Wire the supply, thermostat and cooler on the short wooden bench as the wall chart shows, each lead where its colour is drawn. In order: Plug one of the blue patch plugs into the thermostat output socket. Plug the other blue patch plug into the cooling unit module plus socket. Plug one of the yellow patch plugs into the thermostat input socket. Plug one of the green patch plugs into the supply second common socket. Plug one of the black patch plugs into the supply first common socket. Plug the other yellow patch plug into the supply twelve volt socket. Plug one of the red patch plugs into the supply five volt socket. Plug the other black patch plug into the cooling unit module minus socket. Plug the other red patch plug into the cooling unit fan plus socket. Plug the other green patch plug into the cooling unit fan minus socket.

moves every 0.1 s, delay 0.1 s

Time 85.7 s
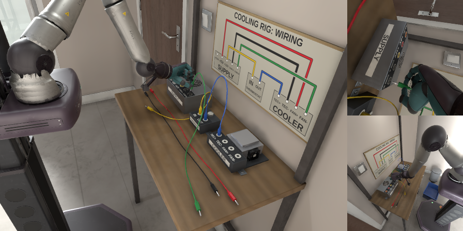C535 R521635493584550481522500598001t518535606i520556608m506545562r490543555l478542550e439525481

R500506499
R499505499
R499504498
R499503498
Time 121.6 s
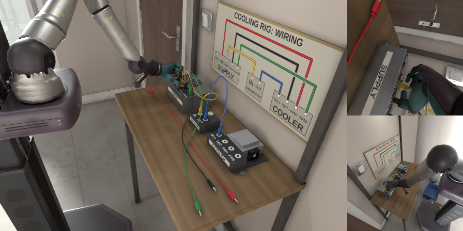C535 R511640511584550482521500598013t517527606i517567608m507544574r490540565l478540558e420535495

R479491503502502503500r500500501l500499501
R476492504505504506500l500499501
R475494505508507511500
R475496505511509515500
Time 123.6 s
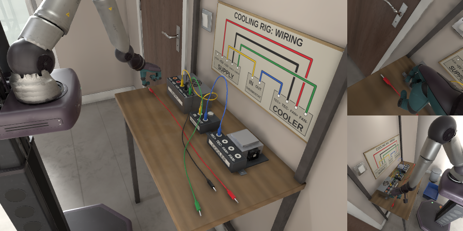C535 R474650524508599507576489564013t517527606i517567608m507544574r490540566l479539560e435517477

R496518513513510518500
R499517511513510518500
R500514509511509515500
R501510506508507511500
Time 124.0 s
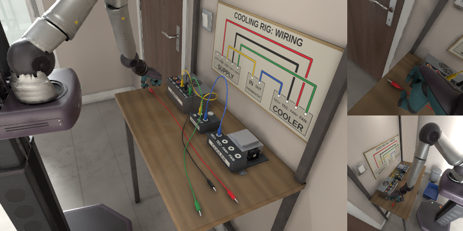C535 R472657529490597522584497554013t517527606i517567608m507544574r490540566l479539560e449524472

R500506504
R499503502
hold
hold
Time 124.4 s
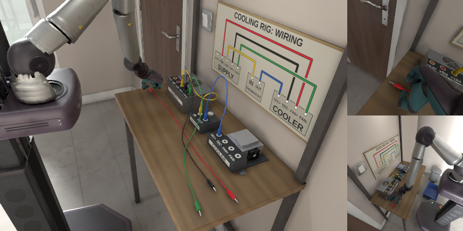C535 R472659531484595528587500550013t517527606i517567608m507544574r490540566l479539560e456528470

hold
R500508504500502500500
R500516509500503500500
R500521510
R501519508501502500500
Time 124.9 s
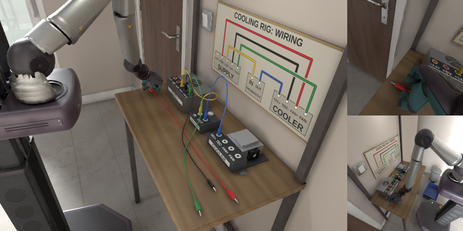C535 R472663533484595528588500548013t517527606i517567608m507544574r490540566l479539560e456532473

R500515503
R500510501t500505500i501495500
R499506499500500500500
R499503499i500495500
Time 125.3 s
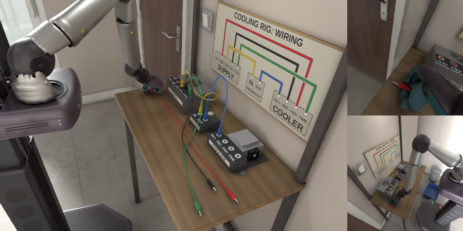C535 R473667534484594529588500547009t517530606i518564608m507544574r490540566l479539560e458536474

Ri500495500
Rt500501500i500495500
Rt500502500i501495500
Rt500503500i500499500
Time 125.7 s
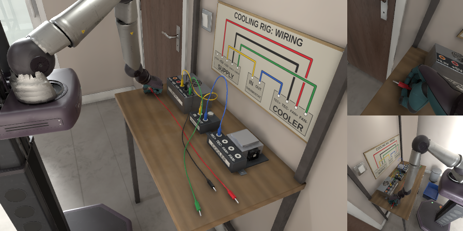C535 R473668534484594529588500547003t517533606i518558608m507544574r490540566l479539560e458537475

Rt500502499i500497498m500500499r500500499l500500499
Rt501505497i501494496m500500497r500500497l501500497
Rt501507496i502491495
R500500499t501504498i501495498m500500497r500500497l501501497
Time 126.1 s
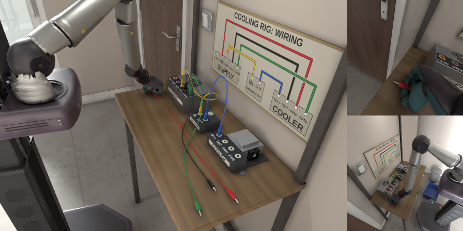C535 R472668534484595529588500547001t518534606i519557607m507544572r490540564l479539558e458537475

Rt500502499i500498499m500500497r500500497
Rm500500497r500500497l500500498
Ri500497499m500500497r500500497l500500498
R499499499t500505497i501494497m500500497r500500497l500500498
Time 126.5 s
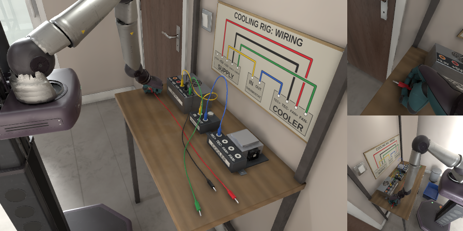C535 R472668534484594529588500547001t518534606i518557607m507544569r490540561l479540555e458537475

R500497499t501510495i502490494m500500497r500501498l500501498
R500491499499499498500m500500497r500501498l500501498
R501481499497497496500t500505497i501494497m500500497l500501498
R501472499494494491500m500501498r499501498
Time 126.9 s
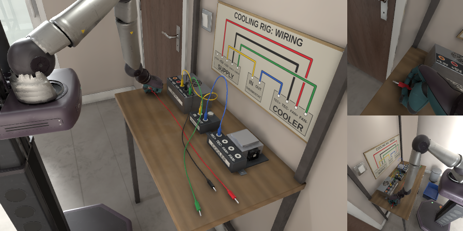C535 R473667534485595528588500547001t518535605i519557607m507544565r490541558l478541552e457536475

R502466499491492487500l500501499
R501464499488490484500m500501499r500501499
R501462499487489483500t501506497i502493496r500502499
R501462499487489482500t501508496i502491495
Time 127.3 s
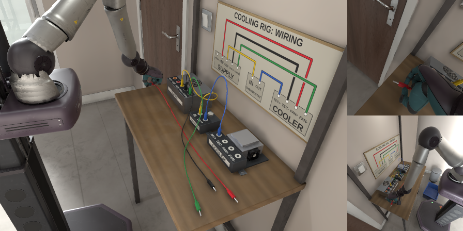C535 R474656534497599517583493556001t518535605i519557607m507545563r490542556l478542551e445526478

R502463499487489482500t501509495i502490494
R504463499487489481500t501511494i501488493
R507465497487489482500t502513493i502487492
R511467495487489482500t502515491i500486491
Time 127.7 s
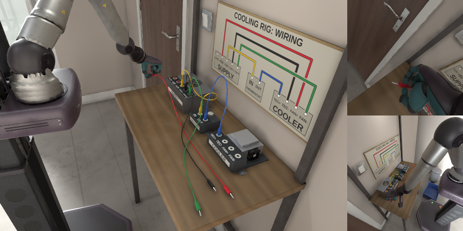C535 R476643533519598501571486569001t517535605i523556607m507545562r490543556l478542551e420517482

R515470493487489482500t503511494i498490494
R519474492487488481500t502506497i501494497m500500499l500500499
R523479490487488481500t501505497i501495497
R527485489487489481500
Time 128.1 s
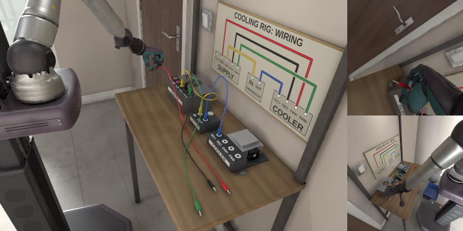C535 R482634531537593491559484579001t518535606i519557607m507545562r490543556l478542550e411515483

R529489487487489482500t501506497i501493497m500500501
R530492487487489482500t500505497i501494497l501500501
R530494487487489482500
R531497486487489482500t500506497i501493496
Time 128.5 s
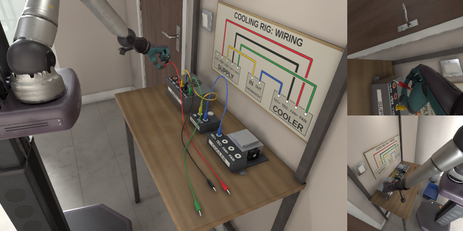C535 R492630527557581483545487588001t518535605i519557607m507545563r490543556l478542550e408518485

R531499487487489481500t500505497i501494497
R530502487487489481500t500506497i501493497
R527506488487488482500t500505497i501494497
R521509490489490484500
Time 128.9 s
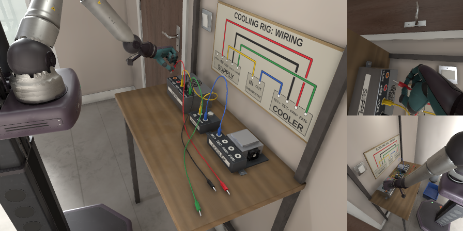C535 R504629522574564480531493595001t518535606i519557608m507545563r490543556l478542551e409523490

R515511492491492487500
R508510495494495492500
R504507497497497496500
R502505498
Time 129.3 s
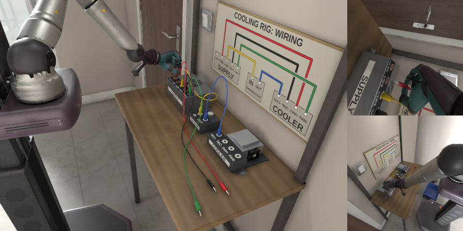C535 R509633520584551482521500598001t518535605i519557607m507545563r490543556l478542551e410532495

hold
R499502499
R499501499
hold
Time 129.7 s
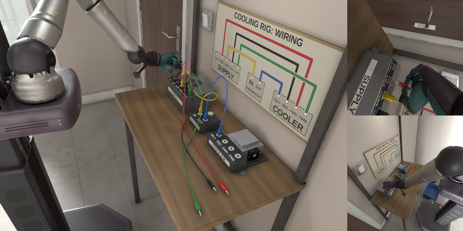C535 R509634520584550482521500598001t518535605i519557607m507545563r490543556l478542551e411533496

hold
hold
R500502497
R500505496
R500507496
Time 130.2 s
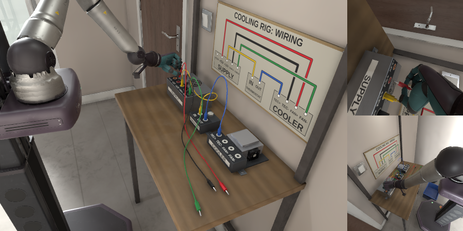C535 R510635520584550482521500598001t518535605i519557607m507545563r490543556l478542551e411533496

R499506498
R499504499
R499503499
R499503499
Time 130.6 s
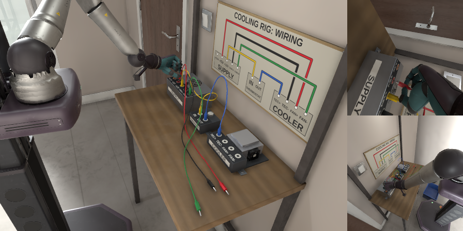C535 R510637520584550482521500598001t518535605i519557607m507545563r490543556l478542551e412535497

hold
hold
hold
R496500499
R494501500
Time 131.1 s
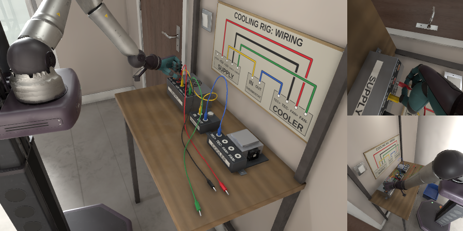C535 R510638520584550482521500598001t518535605i519557607m507545563r490543556l478542551e412536497

R492503500
R493505500t501507497i502492496
R495508498t501508496i502490495
R497509498t502510495i502489493
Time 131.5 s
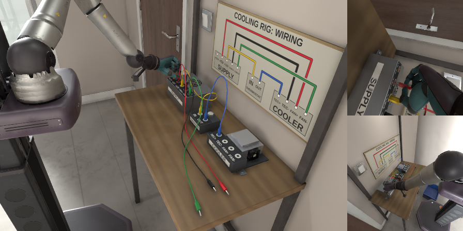C535 R508638520584550482521500598001t517535605i519557608m507545563r490543556l478542551e410537498

R498511496t502512494i502487492
R499509496t502513493i503486491
R499511495t503514492i503485490
R500511495
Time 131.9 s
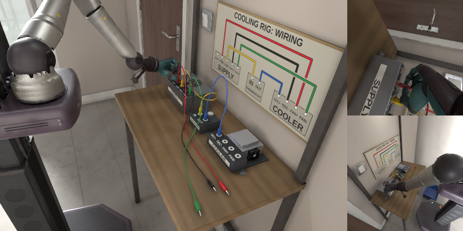C535 R507640520585550482521499598001t516535605i519557608m507545563r490543556l478542551e411538498

R499511496
R497510497
R498507498
R499506499
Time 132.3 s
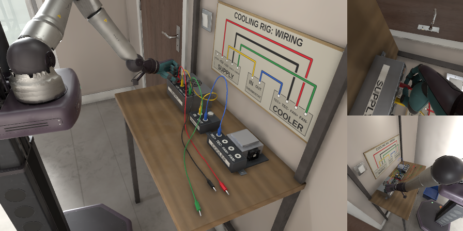C535 R507642520585550482521499598001t516536605i519557608m507545563r490543556l478542551e411540499

R499504499
R499501499
hold
hold
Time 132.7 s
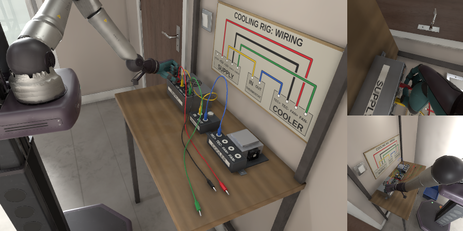C535 R507642520584551482521499598001t516536605i519557608m507545563r490543556l478542551e411540499

hold
R499499499
R499498499
R499497499
hold
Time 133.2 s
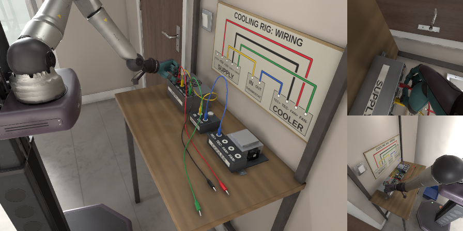C535 R507642520584551482521500598001t517535605i519557608m507545563r490543556l478542551e411539499

R498497499
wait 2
Rt502511495i502488493
Rt500504498i500496498
Rt500499500i500501500
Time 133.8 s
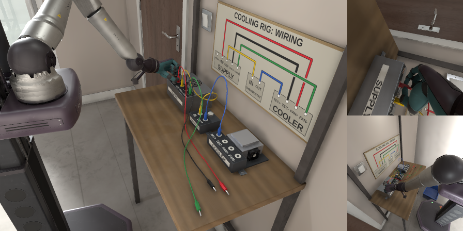C535 R507642520584550482521500598001t517535605i519557608m507545563r490543556l478542551e411539499

Rt500497500i500503500
Rt500495500i500505499
Rt500493500i499509499m500499505r500498504l500498504
Rt500496501i499506500m500498507r500499503l500499503
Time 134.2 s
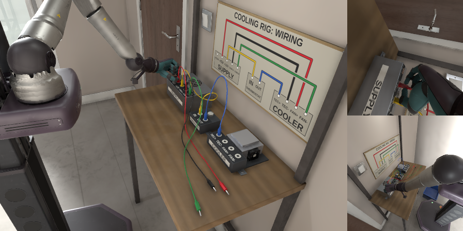C535 R507641520584550482521500598006t517532605i518560608m507545563r490543556l478542551e411539499

Rm500498508r500498506l500498505
Rm500500506r500500504l500500503
Rr500500504l500500503
Rm499501502r500500502
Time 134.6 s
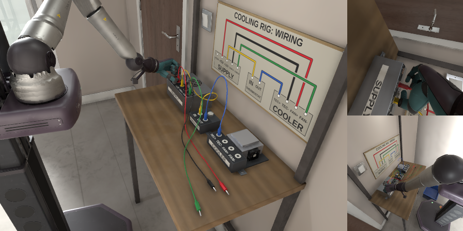C535 R507641520584550482521500598012t517528606i517566608m507543572r490541562l478540556e411539499

R497498499r500500502l501500502
R493497500m500500501
R481492502r500499501
R468487505r500499501l500499501
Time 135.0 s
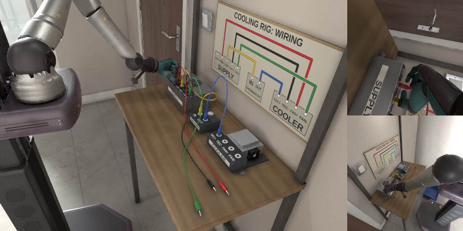C535 R506641520584551482521500598012t517528606i517566608m506544574r490541565l479540559e409538498

R457482507500496500500
R451480507499492501500
R450479503497485503500
R451479496496480504500
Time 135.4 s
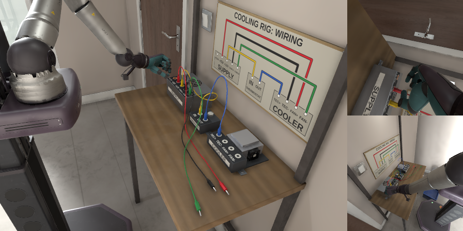C535 R494636523585551485517500598012t517528606i517566608m506544574r490540566l478539559e400533496

R462482480496477505500
R474486464496476505500
R491492451495476505500
R503497446495476506500
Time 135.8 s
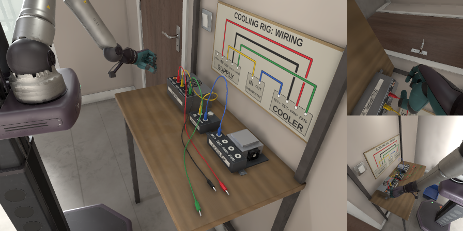C535 R480630519584554503493505600012t517528606i517566608m506544574r490540566l478539559e402519487

R512501443494476507500
R516502442494477507500
R516502442493477507500
R516502442493477507500e550501480
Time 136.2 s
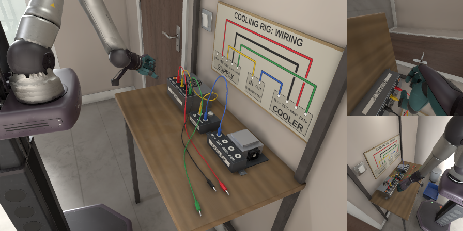C535 R483630500576561524463511592012t517528606i517566608m506544574r490540566l478539559e425512476

R517502442492476507500e546505483
R517502441492477507500e543509485
R518502441491477506500e540511486
R518502441490478506500e537514488
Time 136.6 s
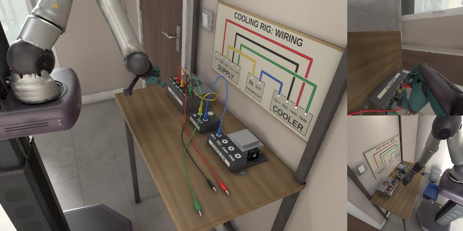C535 R487630482563569537439514578012t517528606i517566608m506544574r490540566l478539559e439514470

R518502442489478506500e535516490
R518502442488478507500e534518491
R518502442488478507500e532520492
R518501442487478506500e530522492
